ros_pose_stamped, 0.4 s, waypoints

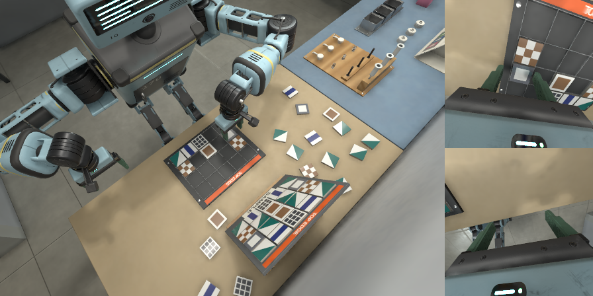R 349 -372 89, 0 0 -100, -1 -100 0, 105. L 478 56 45, 1 1 -100, 3 -100 -1, 62. Base. Camera 800 -210 774, -36 24 -90, 65 75 -7
right_pose: {position: {x: 0.3487, y: -0.3715, z: 0.0891}, orientation: {x: -1.000, y: 0.006, z: -0.001, w: 0.002}}
right_gripper: {position: 0.1046}
left_pose: {position: {x: 0.4778, y: 0.0563, z: 0.0454}, orientation: {x: -1.000, y: -0.017, z: -0.004, w: 0.003}}
left_gripper: {position: 0.0622}
base: {forward: 0.0000, left: 0.0000, turn_left: 0.000}

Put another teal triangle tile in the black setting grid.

right_pose: {position: {x: 0.3488, y: -0.3713, z: 0.0893}, orientation: {x: -1.000, y: 0.006, z: -0.001, w: 0.002}}
left_pose: {position: {x: 0.5833, y: 0.1728, z: 0.0490}, orientation: {x: -0.974, y: -0.227, z: -0.004, w: 0.000}}
base: {forward: 0.0001, left: 0.0000, turn_left: 0.000}
